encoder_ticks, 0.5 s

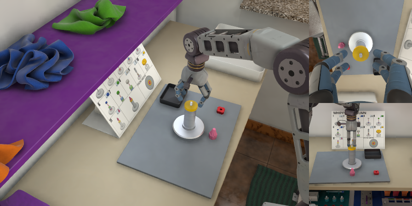R joints 46 24 92 0 64 -32, 689 -403 1036, 0 1 -100, 97 -24 0, 61, tips 19 -39 147, 18 39 147, -18 39 147, -18 -39 147. Torso joints 369. Base. Camera 669 422 1821, 14 -69 -71, -98 -19 -1
2569,2323,3099,2049,2774,1686,61,19,-39,147,18,39,147,-18,39,147,-18,-39,147,369,0,0,2048

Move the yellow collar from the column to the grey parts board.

2569,2341,3128,2049,2726,1685,50,19,-33,147,18,34,147,-18,34,147,-18,-34,147,369,0,0,2048
